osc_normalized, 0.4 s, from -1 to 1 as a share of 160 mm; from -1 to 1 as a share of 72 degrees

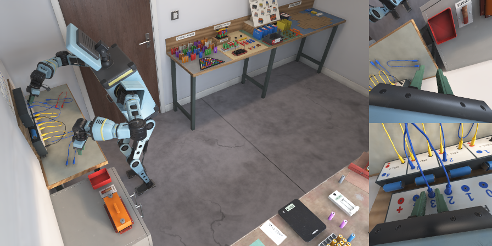R 597 -269 249, 56 0 -83, -1 100 -1, 23. L 417 377 233, 20 -16 -97, 61 79 0, 30. Base. Camera 435 1616 1432, -37 -63 -68, -85 52 -2

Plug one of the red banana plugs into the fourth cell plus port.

[-0.293, -0.330, -0.156, -0.001, -0.001, 0.222, 0.46, 0.000, 0.000, 0.000, 0.000, 0.000, 0.000, 0.45, 0.000, 0.000, 0.000]
